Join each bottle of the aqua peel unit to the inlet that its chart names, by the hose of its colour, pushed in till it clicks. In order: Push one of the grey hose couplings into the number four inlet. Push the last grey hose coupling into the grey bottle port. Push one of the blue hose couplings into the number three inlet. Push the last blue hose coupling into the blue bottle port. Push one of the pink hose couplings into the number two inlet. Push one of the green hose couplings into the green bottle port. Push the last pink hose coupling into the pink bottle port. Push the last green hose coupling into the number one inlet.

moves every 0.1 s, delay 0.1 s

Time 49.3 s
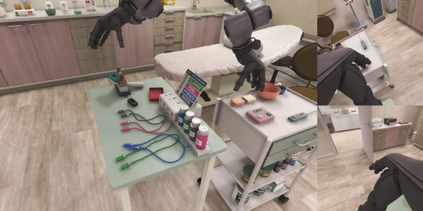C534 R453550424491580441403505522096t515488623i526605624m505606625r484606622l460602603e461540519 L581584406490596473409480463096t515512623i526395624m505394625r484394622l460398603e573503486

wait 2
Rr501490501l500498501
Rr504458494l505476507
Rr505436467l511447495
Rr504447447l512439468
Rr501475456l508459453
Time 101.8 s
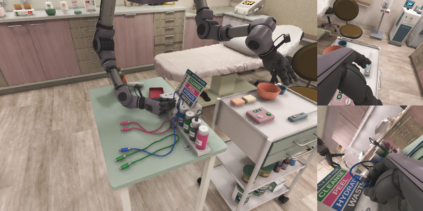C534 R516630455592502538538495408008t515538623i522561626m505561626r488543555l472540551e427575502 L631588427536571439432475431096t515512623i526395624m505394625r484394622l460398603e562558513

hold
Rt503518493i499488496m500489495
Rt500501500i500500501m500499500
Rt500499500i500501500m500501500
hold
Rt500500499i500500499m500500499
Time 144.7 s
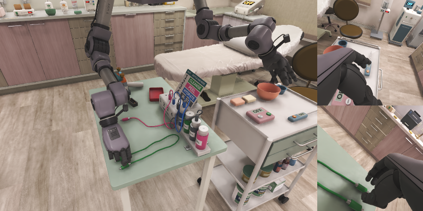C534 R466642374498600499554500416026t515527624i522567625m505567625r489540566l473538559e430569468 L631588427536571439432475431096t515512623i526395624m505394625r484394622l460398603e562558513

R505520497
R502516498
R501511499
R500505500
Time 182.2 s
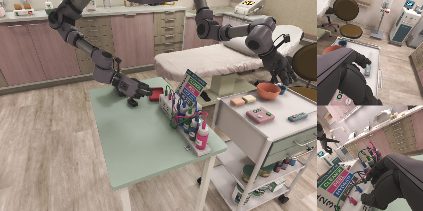C534 R487610451577545545549503413031t515524624i523570626m505570625r489540566l473538559e385545494 L631588427536571439432475431096t515512623i526395624m505394625r484394622l460398603e562558513

hold
hold
hold
hold
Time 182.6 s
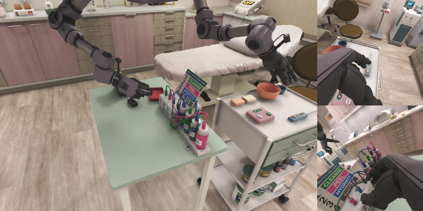C534 R487610451577545545549503413031t515524624i523570626m505570625r489540566l473538559e385545494 L631588427536571439432475431096t515512623i526395624m505394625r484394622l460398603e562558513

done
